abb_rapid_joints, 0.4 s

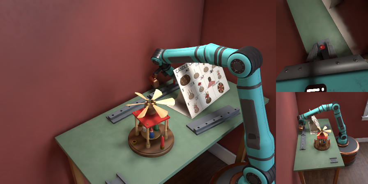R joints 1 15 96 -32 79 -67, 764 -126 72, -14 -51 -85, -97 25 0, 32. Camera -178 1022 961, 63 -55 -56, -68 -74 -4
MoveAbsJ [0.9,15.5,95.7,-31.7,79.1,-67.1], vmax, fine, tool0;
g_MoveTo 31.9;

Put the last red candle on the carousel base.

MoveAbsJ [0.8,15.4,95.9,-31.8,78.7,-66.8], vmax, fine, tool0;
g_MoveTo 9.9;
